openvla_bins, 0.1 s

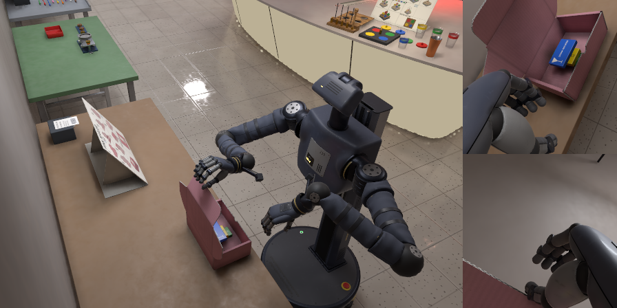R -94 98 1325, -71 63 -31, -20 -60 -77, 26, tips 15 28 124, 21 69 126, 4 69 125, -12 70 122, -27 72 109. L 159 252 1344, -3 77 63, 99 10 -8, 40, tips 15 -20 124, 21 -75 126, 4 -75 126, -12 -75 122, -27 -77 109. Base. Camera 2045, 3 -77 -64

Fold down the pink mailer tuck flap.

128 128 128 128 128 128 122 128 126 128 128 128 128 128 128 128 128 128 128 128 128 128 128 128 128 128 128 128 107 128 128 128 128 128 128 128 128 128 128 128 128 128 128 128 128 128 128
